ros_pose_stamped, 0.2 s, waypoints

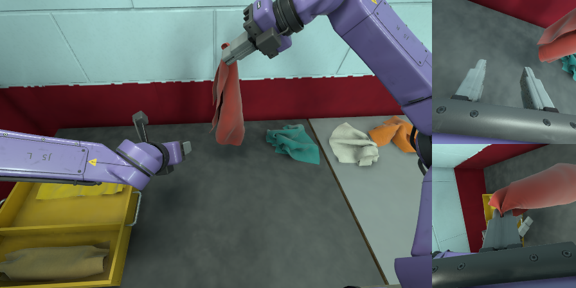R 553 -55 416, 25 71 -66, 10 -69 -71, 3. L 469 88 195, 69 -22 -69, -6 -97 24, 54. Base. Head -3 52. Camera 126 -4 641, 62 -3 -78, -5 -100 0
right_pose: {position: {x: 0.5532, y: -0.0549, z: 0.4157}, orientation: {x: -0.910, y: 0.003, z: -0.134, w: 0.391}}
right_gripper: {position: 0.0029}
left_pose: {position: {x: 0.4693, y: 0.0878, z: 0.1948}, orientation: {x: 0.919, y: 0.017, z: 0.373, w: 0.126}}
left_gripper: {position: 0.0537}
base: {forward: 0.0000, left: 0.0000, turn_left: 0.000}
head: {pan: -0.051, tilt: 0.900}

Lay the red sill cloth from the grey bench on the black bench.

right_pose: {position: {x: 0.5718, y: -0.0520, z: 0.4168}, orientation: {x: -0.910, y: 0.006, z: -0.134, w: 0.392}}
right_gripper: {position: 0.0047}
left_pose: {position: {x: 0.4804, y: 0.0669, z: 0.1903}, orientation: {x: 0.859, y: -0.097, z: 0.489, w: 0.118}}
left_gripper: {position: 0.0567}
base: {forward: 0.0000, left: 0.0000, turn_left: -0.001}
head: {pan: -0.052, tilt: 0.900}
